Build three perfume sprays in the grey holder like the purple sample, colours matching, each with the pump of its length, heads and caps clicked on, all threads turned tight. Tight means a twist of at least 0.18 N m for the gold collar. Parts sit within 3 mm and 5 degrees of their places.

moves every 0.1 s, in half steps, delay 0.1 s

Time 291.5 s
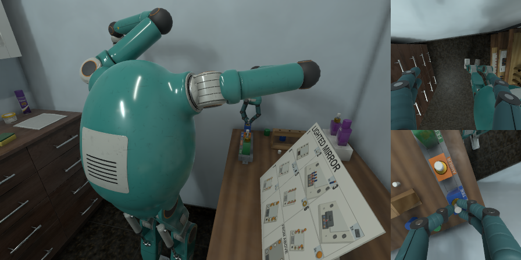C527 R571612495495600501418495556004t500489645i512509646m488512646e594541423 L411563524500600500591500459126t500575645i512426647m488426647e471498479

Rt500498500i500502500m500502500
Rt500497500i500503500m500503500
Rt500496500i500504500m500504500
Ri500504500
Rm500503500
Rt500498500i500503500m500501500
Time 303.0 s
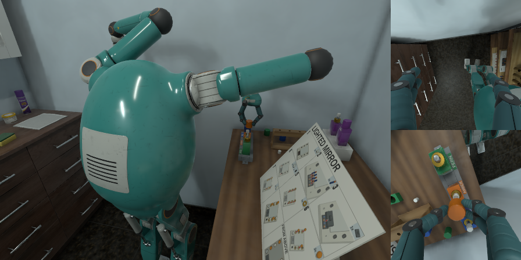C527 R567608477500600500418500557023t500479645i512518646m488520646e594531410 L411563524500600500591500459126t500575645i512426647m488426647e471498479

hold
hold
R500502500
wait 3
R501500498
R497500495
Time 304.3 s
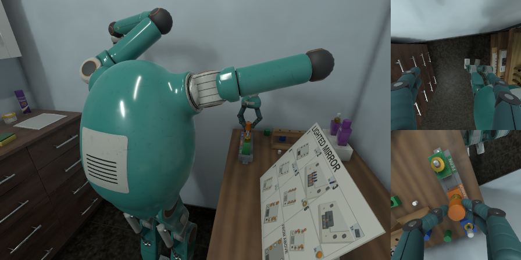C527 R566609475499600501418499557023t500479645i512518646m488520646e594531408 L411563524500600500591500459126t500575645i512426647m488426647e471498479

R499510498
R500512500
R500512500
R500512500
R500510500
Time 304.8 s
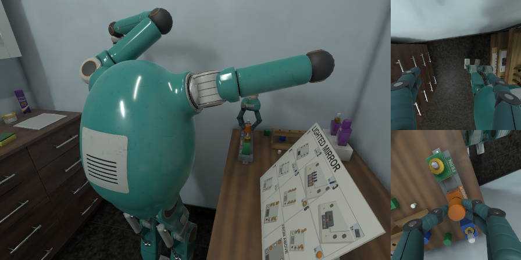C527 R566612475499600501417499556023t500479645i512518646m488520646e594532408 L411563524500600500591500459126t500575645i512426647m488426647e471498479

R500510500
R500512500
R500512500
R500510500
R500508500
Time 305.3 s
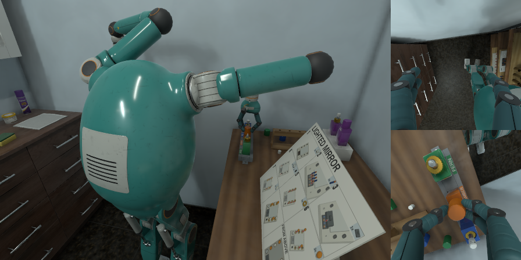C527 R566615475499600501417499556023t500479645i512518646m488520646e594533409 L411563524500600500591500459126t500575645i512426647m488426647e471498479

R500506500
R500506500
R500506500
R500506500
R500500500
hold
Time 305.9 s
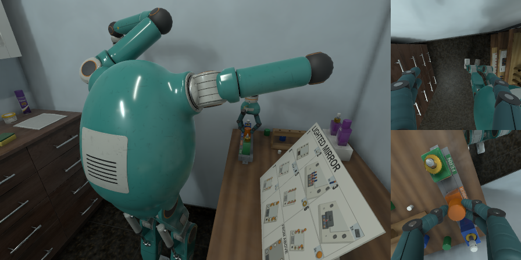C527 R566616475499600501417499556023t500479645i512518646m488520646e594534409 L410563524500600500591500459126t500575645i512426647m488426647e471498479

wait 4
Rt500521492i500485495m500483494
Rt500522490i500484494m500482493
R500504500t500523490i500483494
R500508500
R500512500
R500516500
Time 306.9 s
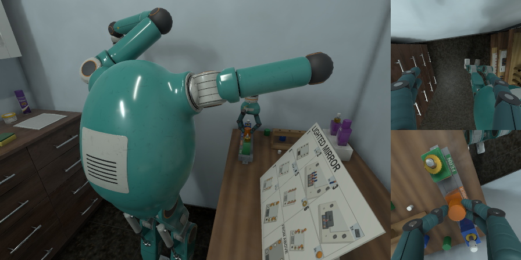C527 R566617475499600501417499556022t500480645i512518646m488520646e594534409 L410563523500600500591500459126t500575645i512426647m488426647e471498479

R500520500
R500522500
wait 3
R500514500
R500510500
R500506500
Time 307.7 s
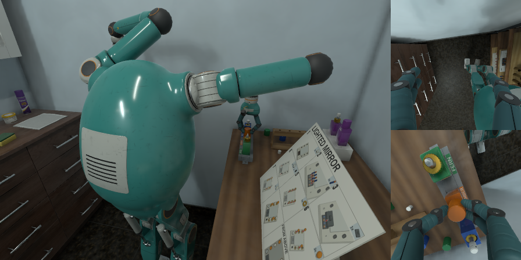C527 R566617475499600501417499556021t500480644i512517646m488520645e594534409 L410563523500600500591500459126t500575645i512426647m488426647e471498479

R500502500t500517493i500487495m500487496
Rt500506498i500495499m500495499
Rt500499500i500501500m500501500
Rt500498500i500502500m500502500
Rt500497500i500503500m500503500
Rt500497500i500504500m500503500
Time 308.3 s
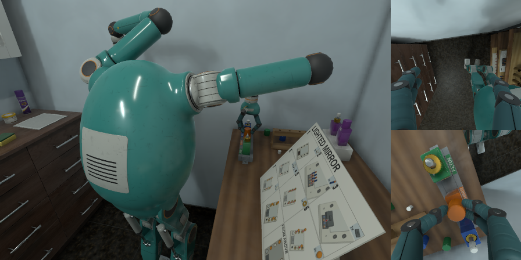C527 R565617475499600501417499556026t500477645i512519646m488522646e594534409 L410563524500600500591500459126t500575645i512426647m488426647e471498479

Rm500503500
Rt500499500i500503500m500501500
Rt500499500i500504500m500501500
Rt500499500i500504500m500501500
Rt500498500m500502500
hold
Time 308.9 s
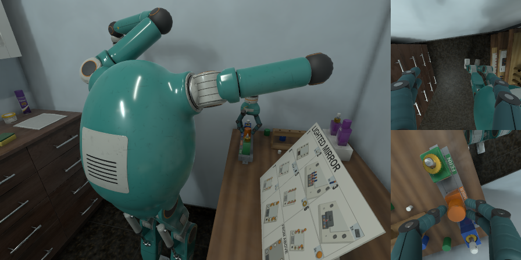C527 R566617475499600501417499556034t500474645i512526646m488525646e595534409 L411563524500600500591500459126t500575645i512426647m488426647e471497479

Rt500499501m500501501
R500498500
R500482500
R502462501
R511438505
R526426510t500498500i500502500m500502500
R560448521
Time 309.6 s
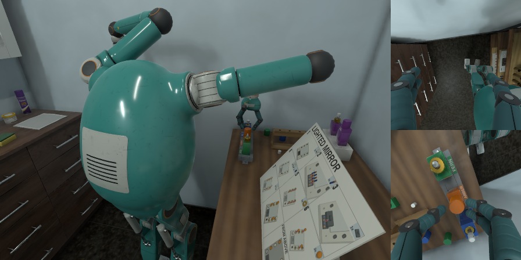C527 R566610475499600501417499556036t500473646i512526646m488526647e594532407 L411563524500600500591500459126t500575645i512426647m488426647e471498479

R593482533
R609506540498500499500i500501500
R611514540
R612518538e502514536
R612520538e501516542
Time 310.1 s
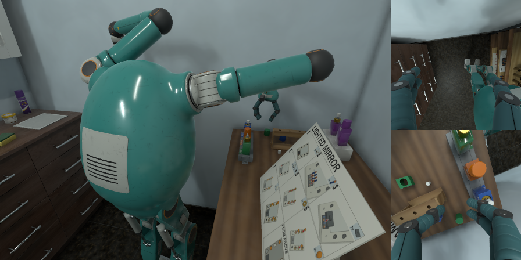C527 R590604483499600500418499557040t500471646i512528646m488528647e594532409 L411563524500600500591500459126t500575645i512426647m488426647e471498479

R605534538501500496500e501526548
R595552533e500536552
R568576524e499544546
R542582514e498542535
R517578505e500536523
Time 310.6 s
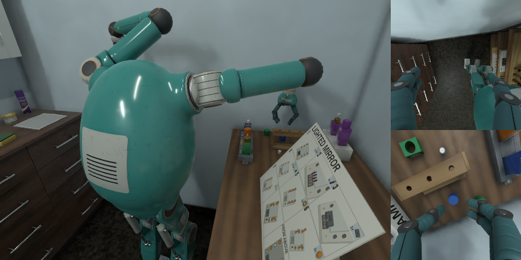C527 R616615491499600500418499557040t500471646i512528646m488528647e594540421 L411563524500600500591500459126t500575645i512426647m488426647e471497479

R506552502
R500528500
hold
hold
hold
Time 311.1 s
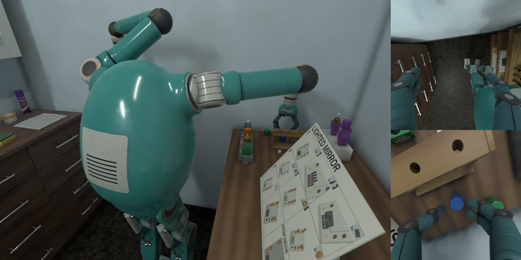C527 R618627492500600500417500556040t500471646i512528646m488528647e594545425 L411563524500600500591500459126t500575645i512426647m488426647e471498479

hold
R500510500
R501520498
R501528498
R500530500
R500526500
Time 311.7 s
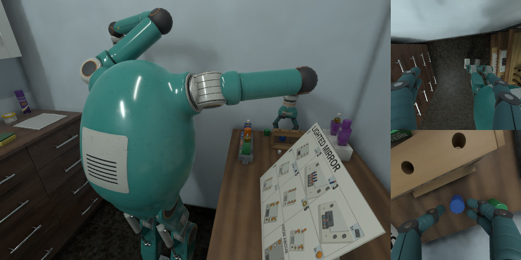C527 R618630492500600500418500557040t500471646i512528646m488528647e594547425 L411563524500600500591500459126t500575645i512426647m488426647e471498479

R500518500
hold
R500504500
Rt500505500i500496500m500495500
Ri500490500m500494500
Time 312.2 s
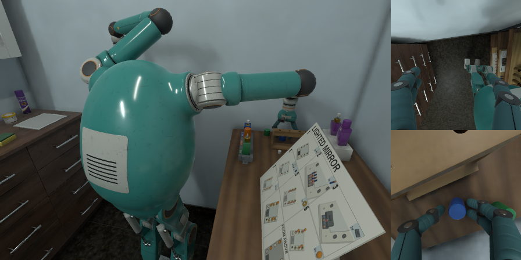C527 R618635492500600500417500557040t500471646i512528646m488528647e594549426 L411563524500600500591500459126t500575645i512426647m488426647e471498479

Rt500505500
Rt500505500i500495500m500494500
Rt500505500i500497500m500495500
Rt500505499i500497499m500496499
Rt500508497i500493498m500494498
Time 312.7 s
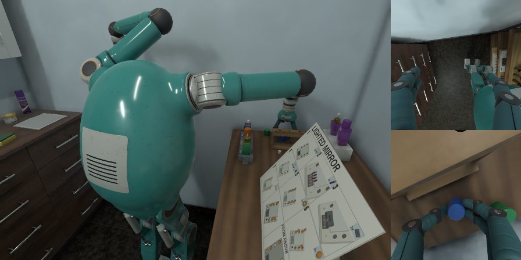C527 R618635492500600500417500556026t500477646i512520647m488521647e594549426 L411563524500600500591500459126t500575645i512426647m488426647e471498479

Rt500512495i500490496m500490496
hold
Rt500513496i500489497m500489497
Rt500513495
hold
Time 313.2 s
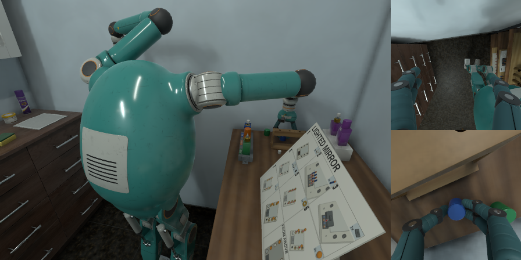C527 R618635492500600500417500556023t500479645i512518646m488520646e594549426 L411563524500600500591500459126t500575645i512426647m488426647e471498479

hold
R498482499
R494460500
R479436502
R457424506
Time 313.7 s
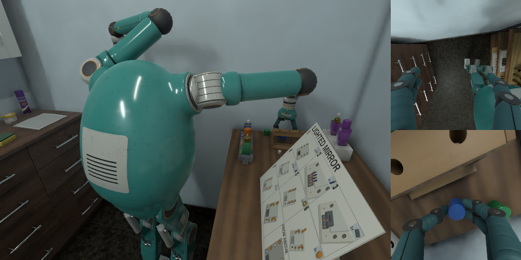C527 R617631492500600500417500557022t500479645i512518646m488520647e594547425 L411563524500600500591500459126t500575645i512426647m488426647e471498479

R431422509e499452483
R412428510
R401430511i500489496m500489496
R401432511t500514495
R401432513
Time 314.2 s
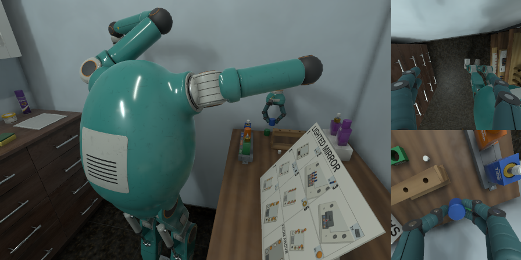C527 R599611494501600500418500557022t500479645i512518646m488520647e594537421 L411563524500600500591500459126t500575645i512426647m488426647e471498479

R403438512i500488496
R410464510
R425494508e493492525
R457522504
R485534502
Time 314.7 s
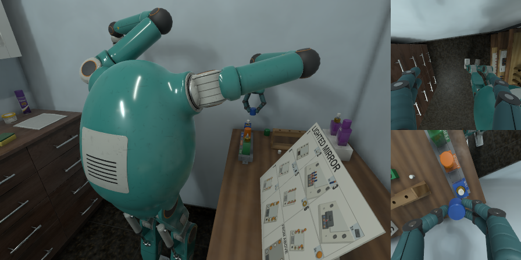C527 R574599497501600500418500557022t500479645i512518646m488520647e593532425 L410563524500600500591500459126t500575645i512426647m488426647e471498479

R500528500
hold
hold
hold
hold
R500500500
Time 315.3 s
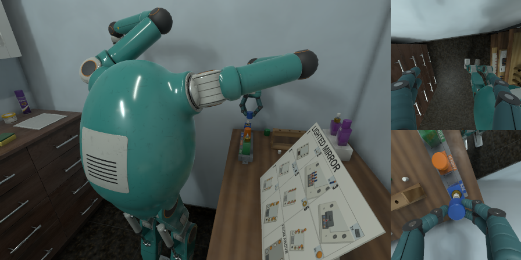C527 R572604498500600500418500557022t500479645i512518646m488520647e593534426 L411563524500600500591500459126t500575645i512426647m488426647e471497479

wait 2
R499500498
R497502495499500502500
R496504493
R494504492501500502500
R494506492501500502500
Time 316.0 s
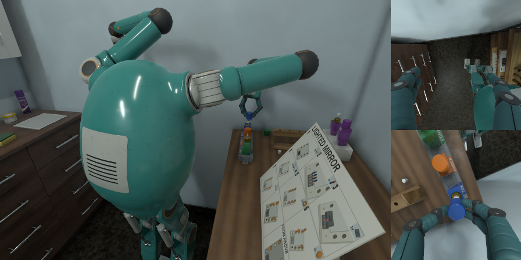C527 R572605497499600500417499556022t500479645i512518646m488520647e593534426 L411563524500600500591500459126t500575645i512426647m488426647e471497479

R496506493
R497508495499500502500
R499510498
R500512500
R500512500
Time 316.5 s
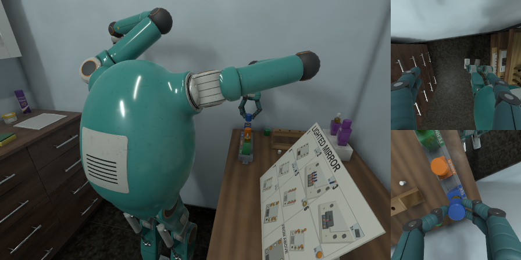C527 R571607495498600501418498557022t500479645i512518646m488520647e593534424 L411563524500600500591500459126t500575645i512426647m488426647e471497479

R500512500
R500510500
R500510500
R500512500
R500512500
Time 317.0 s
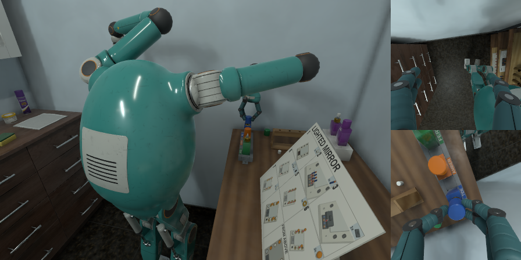C527 R571610495498600501417498556022t500479645i512518646m488520647e593536425 L411563524500600500591500459126t500575645i512426647m488426647e471497479

R500508500
R500506500
R500506500
R500506500
R500506500
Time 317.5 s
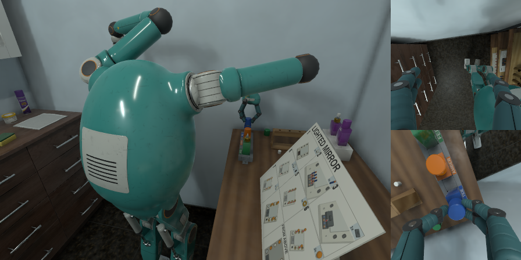C527 R571612495498600501417498556022t500479645i512518646m488520647e593537425 L411563524500600500591500459126t500575645i512426647m488426647e471497479

hold
R500502500
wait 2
Rt500520492i500483493m500483494
Rt500521491i500482492m500482493
R500504500t500522491
R500508500i500482493
R501512498
R501516498
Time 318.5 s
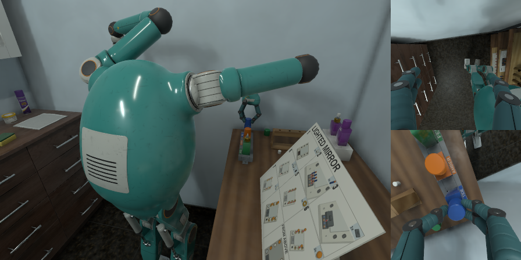C527 R571613496498600501417498556021t500479645i512517646m488519646e593537425 L410563524500600500591500459126t500575645i512426647m488426647e471497479

R501520498
R501522498
R501522498t500523490i500483494
R501522498
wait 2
R501524498
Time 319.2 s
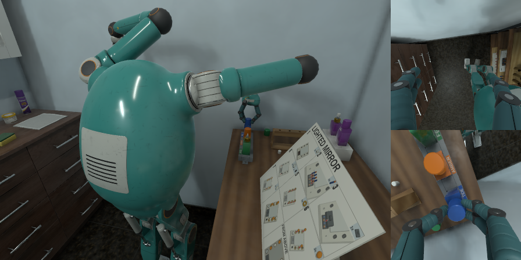C527 R571613496498600501417497556021t500480645i512517645m488518645e593537425 L410563523500600500591500459126t500575645i512426647m488426647e471498479

R501526498
R501528496
R501528496
hold
hold
hold
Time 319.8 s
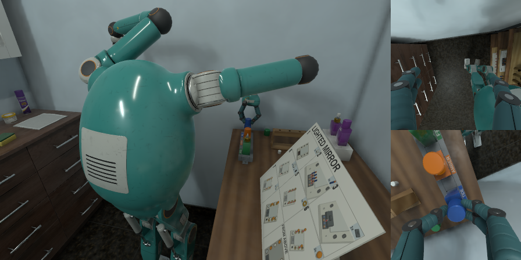C527 R571614496498600502417497556021t500479644i512517645m488518645e593538425 L410563523500600500591500459126t500575645i512426647m488426647e471498479

R501518498
R501512498
R501506498
R501502498t500517493i500488496m500488496
R501502498t500506498i500495499m500495499
Rt500499500i500501500m500501500
Rt500498500i500502500m500502500
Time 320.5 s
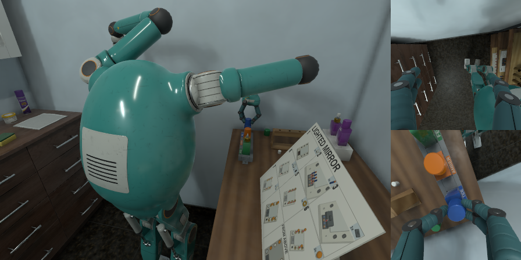C527 R571613496497600501417497556023t500478645i512518646m488519646e593538425 L411563524500600500591500459126t500575645i512426647m488426647e471497479

Rt500497500i500503500m500503500
Rt500497500i500503500m500503500
hold
Rt500499500
Ri500503500m500502500
Rt500499500i500504500m500502500
Rm500503500
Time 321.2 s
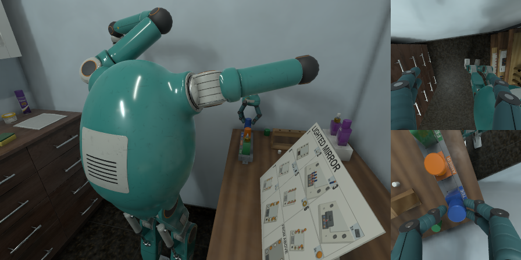C527 R571614495498600501418498556031t500474645i512522646m488523646e593538425 L411563524500600500591500459126t500575645i512426647m488426647e471497479

Rt500498501m500502501
Ri500502501
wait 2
R500486500
R500468500
R502446499e498472491
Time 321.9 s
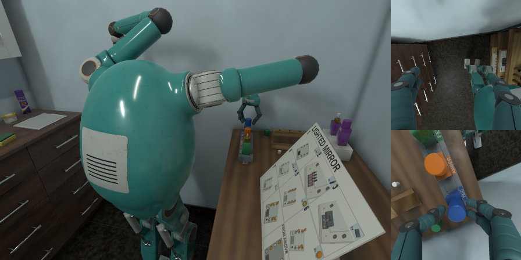C527 R571613495498600501417498556037t500472646i512527647m488526647e593537425 L411563524500600500591500459126t500575645i512426647m488426647e471497479

R507434490t500497500i500503500m500504500
R523436465t500495500i500505500m500505500
R542450441501500498500m500505500
R554476422499500498500
R557494416
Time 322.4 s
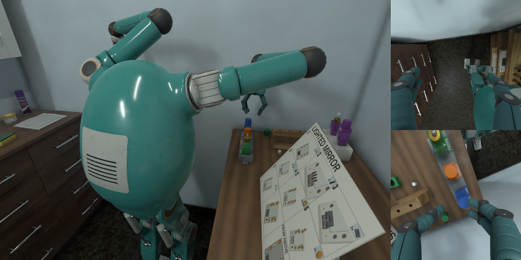C527 R575598488498600501417498556044t500469646i512530647m488530647e593530415 L410563524500600500591500459126t500575645i512426647m488426647e471498479

R552510426499500498500
R542520439
R525530463
R511532484498500499500
R503520497
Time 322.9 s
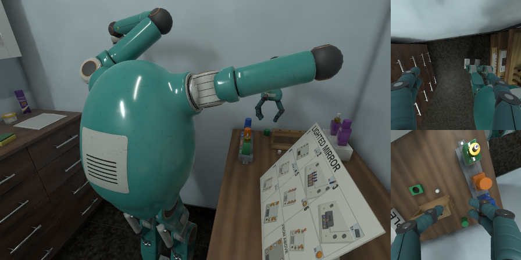C527 R587600471500600501417500556047t500467646i512532647m488531647e592528397 L411563523500600500591500459126t500575645i512426647m488426647e471498479

hold
R499500502
hold
hold
hold
B499502500
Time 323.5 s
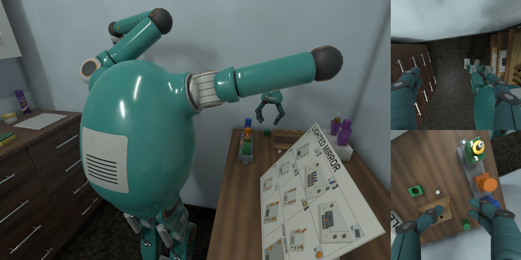C527 R587603470500600500417500556047t500467646i512532647m488531647e592528397 L411563524500600500591500459126t500575645i512426647m488426647e471498479

B497508499
R498500499 B495517498
B493524498
B491529497
B491530497
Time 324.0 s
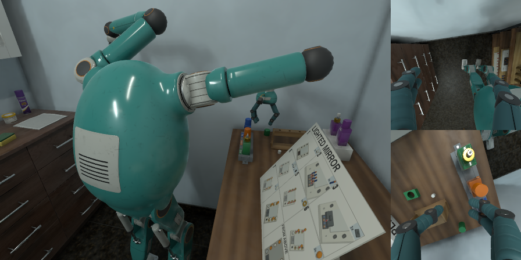C527 R580603471500600500418500557047t500467646i512532647m488531647e586528398 L403563525500600500591500458126t500575645i512426647m488426647e465498480

B492528497
B493522498
B495515499
hold
hold
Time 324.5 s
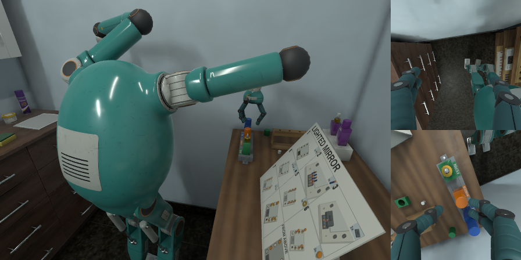C527 R567603472500600500418500558047t500467646i512532647m488531647e572528398 L391563527500600500591500458126t500575645i512426647m488426647e451498482

hold
hold
hold
hold
hold
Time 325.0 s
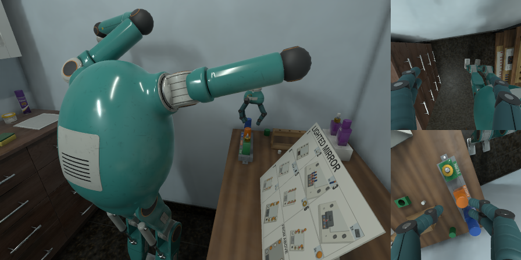C527 R568603471500600500418500557047t500467646i512532647m488531647e572528398 L392563527500600500591500458126t500575645i512426647m488426647e452498482

hold
R517504492500512500500
R534510485500526500500
R556518472500542500500
R577524464500556500500
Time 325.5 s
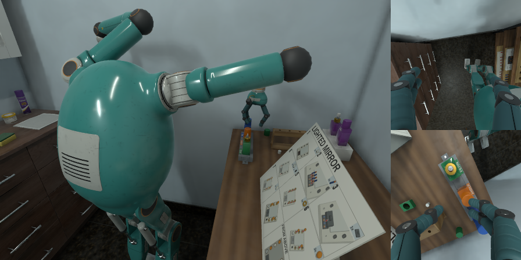C527 R572604469500600500426500567047t500467646i512532647m488531647e572528397 L392563527500600500591500458126t500575645i512426647m488426647e451498482

R594528456500568500500
R601530454501576498500
R601530452501578498500
R601532452500576500500
R603532452500576500500
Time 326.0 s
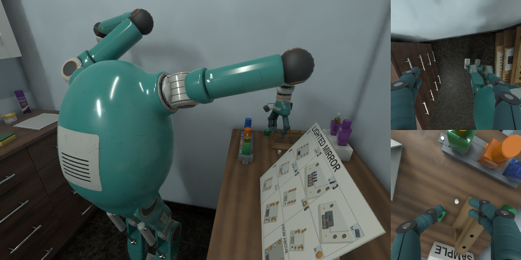C527 R598612457500600500483500599047t500467646i512532647m488531647e570529391 L392563527500600500591500458126t500575645i512426647m488426647e451498482

R599538453499572498500
R575554463499556498500
R548570476501538498500
R524566490501518498500
R509548496e505514518
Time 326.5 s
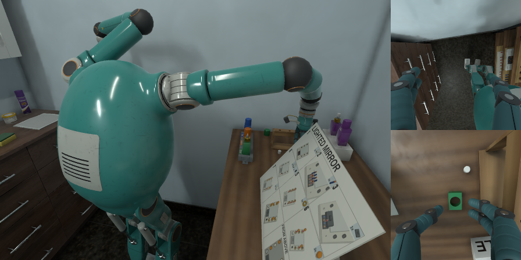C527 R617626447500600500534500594047t500467646i512532647m488531647e573535395 L392563527500600500591500458126t500575645i512426647m488426647e451498482

R500524500500500500500
hold
hold
hold
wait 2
R500512500
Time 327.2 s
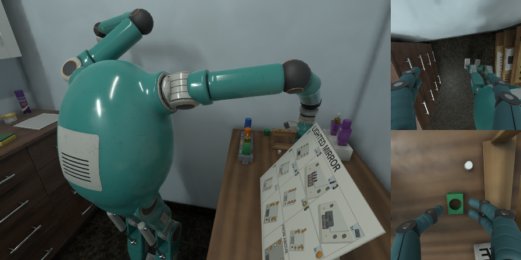C527 R618631447500600500535500594047t500467646i512532647m488531647e573537398 L392563527500600500591500458126t500575645i512426647m488426647e451497482

R499526498
R499532498
R499526498
R500514500
hold
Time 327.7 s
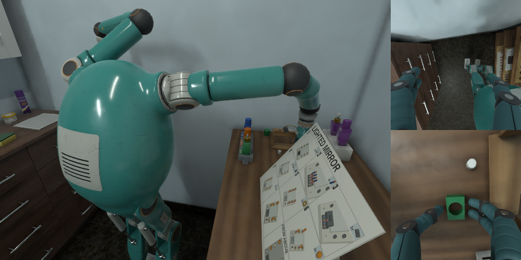C527 R618636447500600500535500594047t500467646i512532647m488531647e574539399 L392563527500600500591500458126t500575645i512426647m488426647e451497482

hold
Rt500505500i500495500m500495500
Rt500506500i500494500
Rm500495500
Rt500506500i500494500m500495500
Rt500505500i500495500m500495500
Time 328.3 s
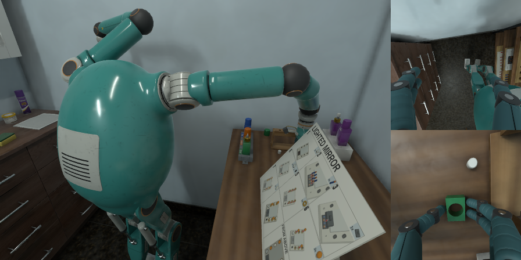C527 R618637447500600500535500594037t500472646i512527647m488527647e574540399 L392563527500600500591500458126t500575645i512426647m488426647e451497482

Rt500503499i500498499m500498499
Rt500506498i500495499m500495499
Rt500511496i500492497m500492497
Rt500513495i500490497m500490497
Rt500513496i500489497
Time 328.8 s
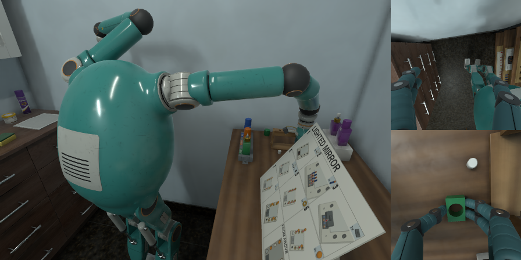C527 R618637447500600500535500594029t500477645i512523646m488523646e574540399 L392563527500600500591500458126t500575645i512426647m488426647e451497482

hold
hold
R498482499
R496460501500502500500
R480434505500514500500
R460420507500530500500
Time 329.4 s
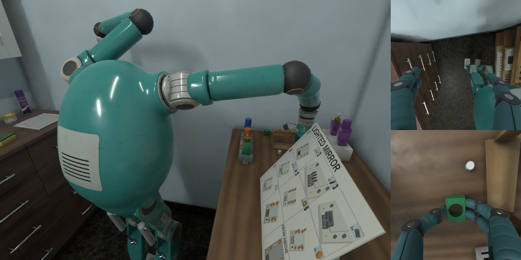C527 R617631447500600500536500593029t500477645i512523646m488523646e574538398 L392563527500600500591500458126t500575645i512426647m488426647e451497482

R432422512500552500500
R410432516500568500500
R399436519500576500500
R397438518499580502500
R395440518499580502500
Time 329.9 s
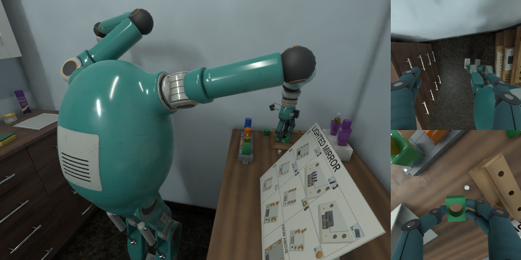C527 R596612451501600500580499561029t500477645i512523646m488523646e569527387 L392563527500600500591500458126t500575645i512426647m488426647e451498482

R397440518499580502500
R397438518499580502500
R399446519499578502500
R412480516499570502500
R430516513499556502500
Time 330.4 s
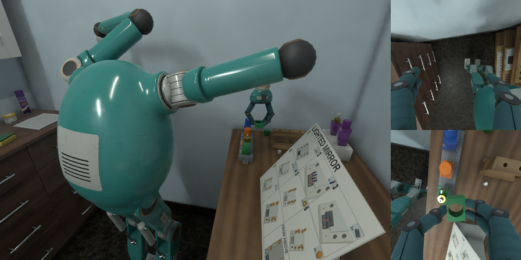C527 R568597456501600501600499493029t500477645i512523646m488523646e566523382 L392563527500600500591500458126t500575645i512426647m488426647e451498482

R460538507499532502500
R485540502
R498526499
hold
hold
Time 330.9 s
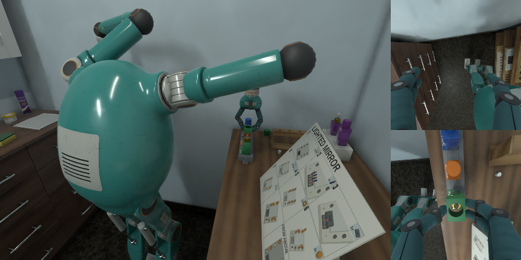C527 R561604458500600500597500474029t500477645i512523646m488523646e567525386 L392563527500600500591500458126t500575645i512426647m488426647e451498482

R500500500
hold
hold
R500500500500502500500
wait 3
R499502496
R498504493
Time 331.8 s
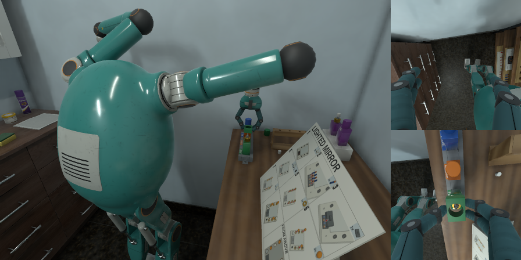C527 R561604458500600500596500473029t500477645i512523646m488523646e567525386 L392563527500600500591500458126t500575645i512426647m488426647e451497482

R498504491
R499504489498500499500
R498506491
R497508495
R499510498500502500500
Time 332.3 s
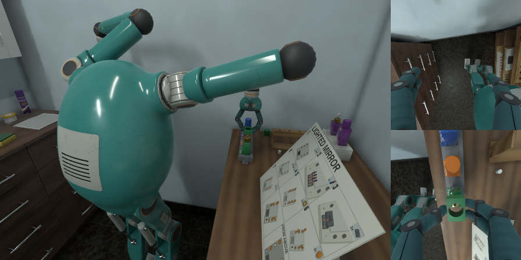C527 R561605455500600499596500473029t500477645i512523646m488523646e567524384 L392563527500600500591500458126t500575645i512426647m488426647e451497482

R501510498
R500512500
R500512500
R500512500
R500510500
